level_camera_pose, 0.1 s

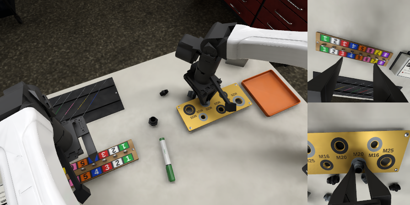R 167 580 315, -1 100 1, -84 -1 -55, 23. L -205 497 80, -5 100 -2, -88 -5 -47, 75. Camera 612, -2 88 47, 100 3 0
R542645329499600501416499445023 L449624270495600498412495453075

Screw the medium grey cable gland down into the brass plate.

R542645329499600501401499485013
